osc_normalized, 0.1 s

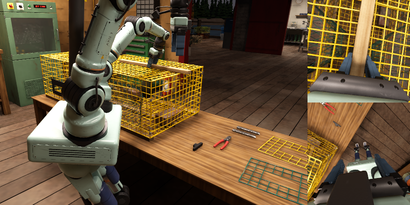R 297 17 1161, 0 0 -100, 0 -100 0, 94. L 251 674 978, -28 29 -91, 72 70 0, 40. Camera 121 -916 1284, 9 94 -34, 100 -9 2

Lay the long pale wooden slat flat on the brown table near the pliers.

[0.000, 0.000, 0.000, 0.000, 0.000, 0.000, -1.00, 0.006, -0.003, 0.044, 0.009, 0.005, 0.001, 0.37]
